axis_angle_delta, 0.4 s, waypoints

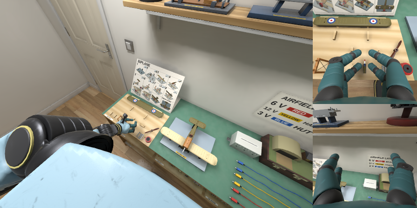R 443 -305 589, 94 18 -29, 17 -98 -5, 112, tips 19 -66 131, 19 66 131, -19 66 131, -19 -66 131. L 314 361 75, 71 -1 -71, -1 -100 0, 15, tips 19 15 131, 19 -15 131, -19 -15 131, -19 16 131. Base. Head 33 52. Camera 114 41 729, 52 34 -79, 54 -84 0

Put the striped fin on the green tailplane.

right position: 0.0 0.0 0.0
left position: 0.1 0.0 -3.0; rotation: 0.41 0.90 -0.13 0.1; gripper: 1.5; thumb: 0.0 0.0 0.0; index: 0.0 -0.1 0.0; middle: 0.0 0.0 0.0; ring: 0.0 0.0 0.0
